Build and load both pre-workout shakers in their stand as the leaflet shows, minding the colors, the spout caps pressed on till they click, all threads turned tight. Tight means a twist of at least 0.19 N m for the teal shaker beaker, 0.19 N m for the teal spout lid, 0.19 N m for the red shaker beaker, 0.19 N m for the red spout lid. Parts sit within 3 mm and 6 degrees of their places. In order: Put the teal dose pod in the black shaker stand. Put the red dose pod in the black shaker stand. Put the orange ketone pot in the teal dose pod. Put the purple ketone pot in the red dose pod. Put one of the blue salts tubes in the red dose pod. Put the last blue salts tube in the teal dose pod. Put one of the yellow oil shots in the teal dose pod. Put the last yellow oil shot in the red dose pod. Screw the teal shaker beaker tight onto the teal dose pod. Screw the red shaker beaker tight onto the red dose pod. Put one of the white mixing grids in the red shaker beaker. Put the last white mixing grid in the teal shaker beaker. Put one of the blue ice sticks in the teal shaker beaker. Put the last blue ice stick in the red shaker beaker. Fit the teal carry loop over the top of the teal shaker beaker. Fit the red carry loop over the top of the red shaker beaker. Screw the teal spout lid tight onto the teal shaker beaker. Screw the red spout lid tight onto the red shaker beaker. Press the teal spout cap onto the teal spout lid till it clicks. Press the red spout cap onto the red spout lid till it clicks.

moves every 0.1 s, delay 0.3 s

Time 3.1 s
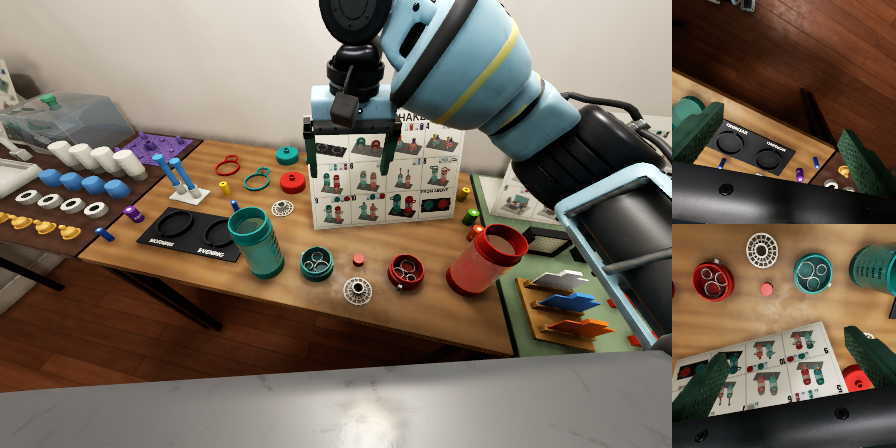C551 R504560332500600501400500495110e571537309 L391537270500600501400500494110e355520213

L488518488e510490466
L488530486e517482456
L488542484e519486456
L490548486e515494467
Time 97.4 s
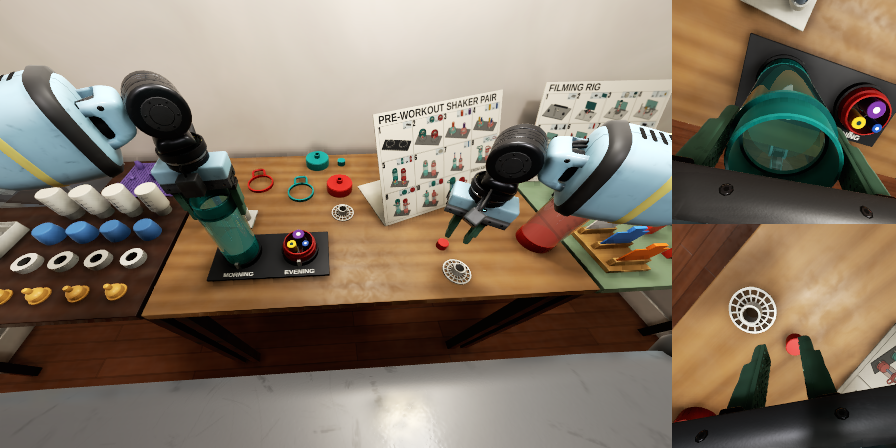C551 R568603328500600500411500545029e627540278 L437584332501600499599499516083e380533281

hold
hold
L500501500500502499500
hold
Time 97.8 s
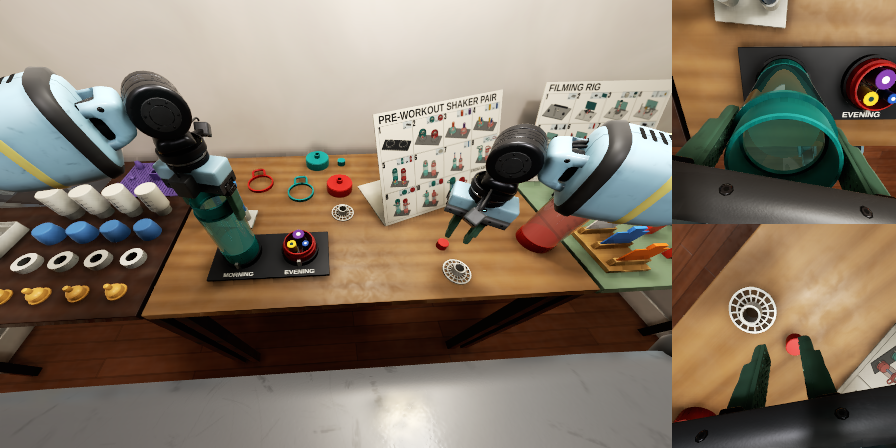C551 R568603328500600500411500545029e627540278 L437585332500600500599500483084e380533281

L500501500500503500500
hold
hold
L500501500500502500514
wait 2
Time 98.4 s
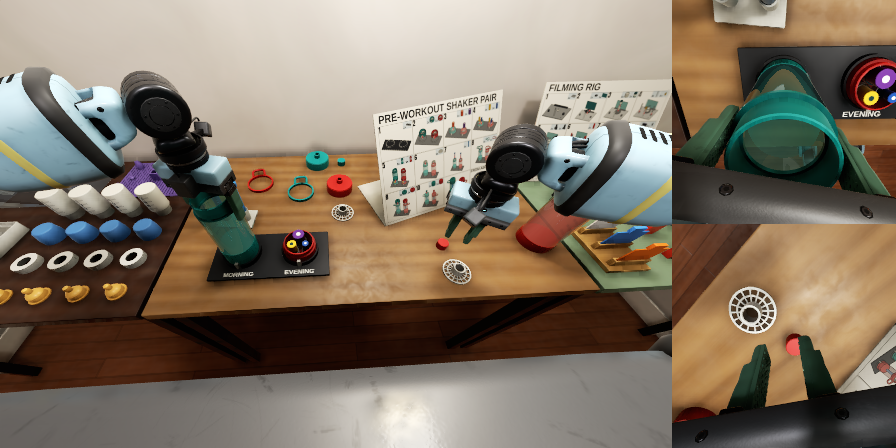C551 R568603328500600500411500545029e627540278 L437584332500600500598499482084e380534281

hold
hold
hold
R503492501500499500510 L500489500e500492499
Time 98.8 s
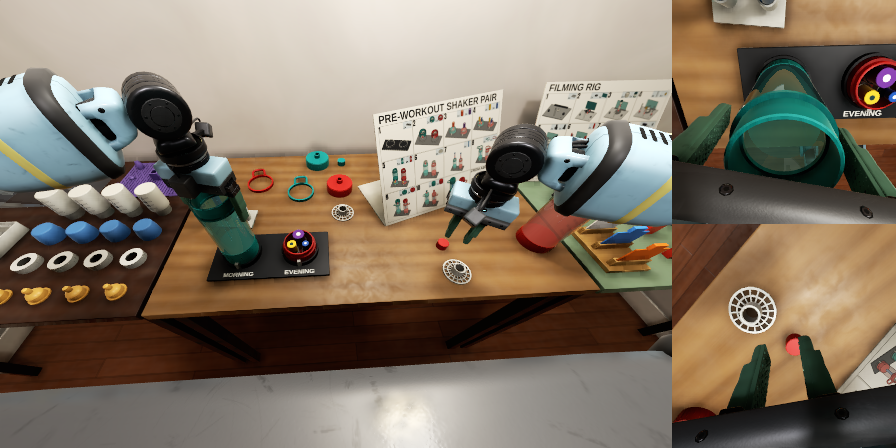C551 R568603328500600500411500545029e627540278 L437585332500600500598500481098e380534281

R508482502500497500536 L500477500e501486499
R519475504500495500500 L500464500
R530474506500494500540 L497458501500497500500
R538475508500492500530 L489459505500490500500
R542477509500491500532 L480466507500485500500
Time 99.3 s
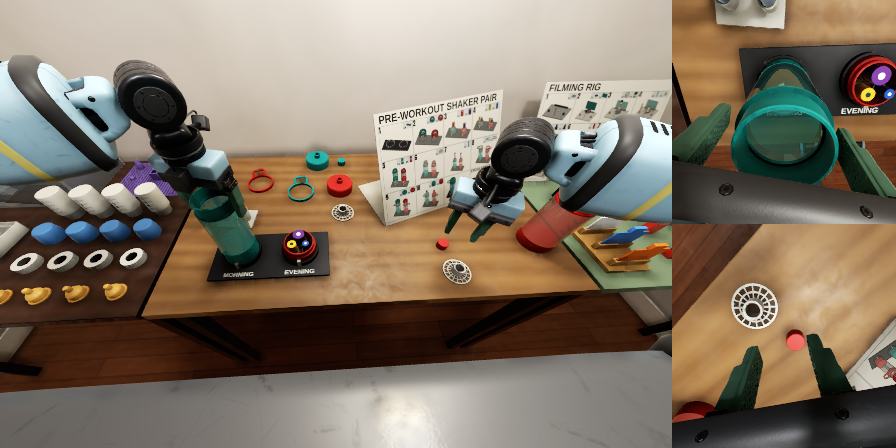C551 R570599328500600500410500543051e628539278 L437580332501600500598499481098e380531281

R544479510500490500500 L475472509500482500500
R545481511500489499500 L474477509500481500500e496488494
R545483510500489499500 L474480510500482500500
R546484510500489500500e505495491 L474481510500484501500
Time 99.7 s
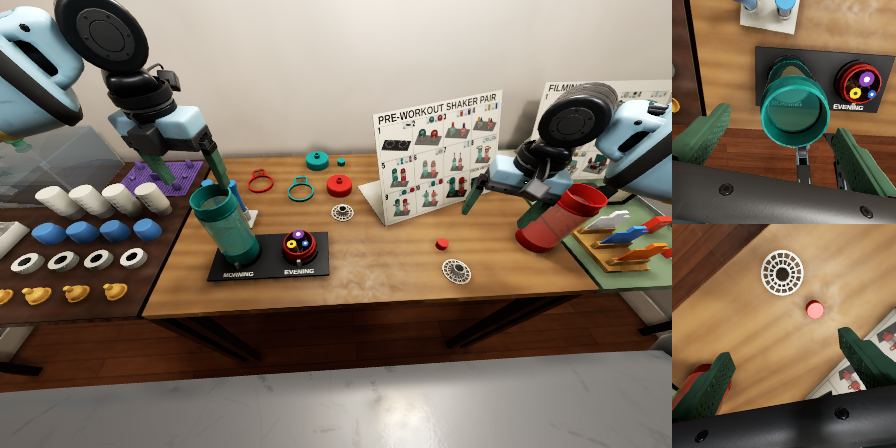C551 R585589332500600500405500533107e632536271 L432563334501600500600499493098e380524279

R546485511500488500500e503493493 L478487508500488501500
R547486510500489499500 L483495506500492500500
R547488511500490499500 L491499504500496500500
R546491510500490499500
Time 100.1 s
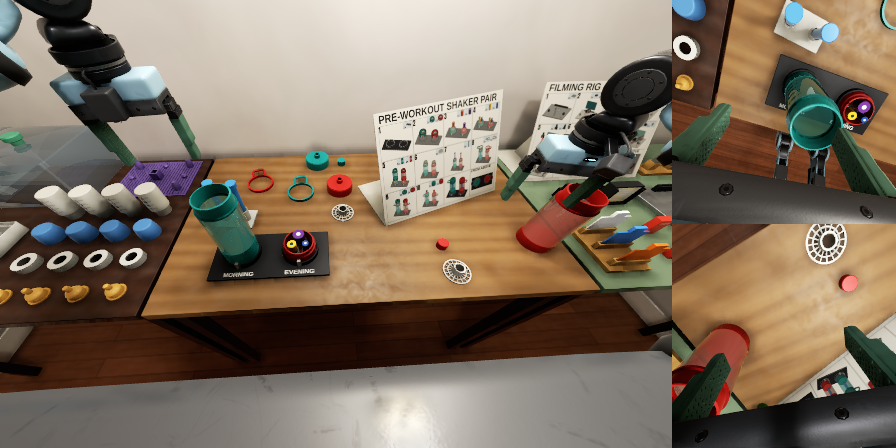C551 R605580336500600500401500516110e635534266 L421553338501600500598499520098e379520277

R542495510500492499500
R537500508500494499500
R525507506500496499500
R513511504
